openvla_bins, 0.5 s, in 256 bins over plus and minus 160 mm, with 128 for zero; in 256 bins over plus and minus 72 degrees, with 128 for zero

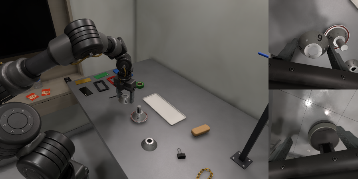R -155 295 438, 0 83 56, -40 52 -76, 110. L -47 45 943, 0 82 57, 83 32 -46, 74. Camera 674, 0 -83 -56

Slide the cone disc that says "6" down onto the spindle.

128 128 128 128 128 128 255 179 158 113 128 154 146 163
